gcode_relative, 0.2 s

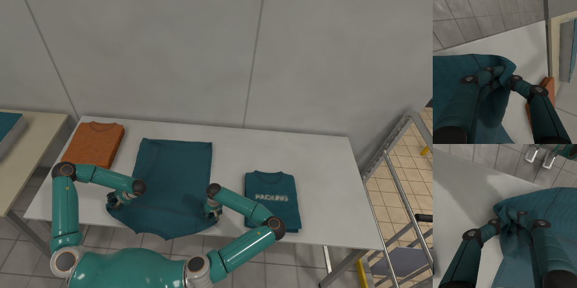R 431 -260 38, -2 0 -100, -34 94 0, 0, tips 0 -4 145, 12 9 147, -12 9 146. L 431 244 90, 1 70 -71, 35 67 66, 0, tips 0 5 145, 12 -7 146, -12 -9 145. Base. Camera -235 -281 1332, 67 2 -74, 8 -100 4

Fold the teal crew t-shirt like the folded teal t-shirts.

T2 G91 G1 X0.0 Y-6.3 Z-16.2 A-0.2 B-0.1 C0.1 S0.0
